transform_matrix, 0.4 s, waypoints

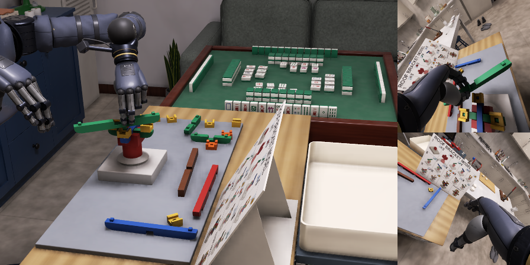R 424 -334 329, 0 0 -100, 100 0 0, 96, tips 15 -12 123, 21 106 124, 4 106 125, -13 107 122, -28 104 102. L 482 20 193, 2 -4 -100, -48 88 -4, 11, tips 15 -34 124, 23 -60 125, 6 -60 125, -10 -42 56, -22 -42 51. Camera 1033 -1199 743, -26 87 -41, 96 28 -2
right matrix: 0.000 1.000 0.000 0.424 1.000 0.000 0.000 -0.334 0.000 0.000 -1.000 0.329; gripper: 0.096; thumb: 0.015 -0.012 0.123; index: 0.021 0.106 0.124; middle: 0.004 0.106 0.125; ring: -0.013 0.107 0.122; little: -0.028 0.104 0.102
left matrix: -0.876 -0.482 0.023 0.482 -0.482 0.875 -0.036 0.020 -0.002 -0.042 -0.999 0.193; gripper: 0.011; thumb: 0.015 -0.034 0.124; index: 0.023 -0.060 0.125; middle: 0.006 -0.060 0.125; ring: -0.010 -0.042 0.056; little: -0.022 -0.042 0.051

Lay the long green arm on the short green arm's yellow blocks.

left matrix: -0.992 -0.126 0.002 0.487 -0.126 0.991 -0.039 0.071 0.003 -0.039 -0.999 0.197; gripper: 0.000; thumb: 0.016 -0.051 0.119; index: 0.022 -0.052 0.122; middle: 0.005 -0.053 0.122; ring: -0.011 -0.042 0.057; little: -0.022 -0.042 0.050
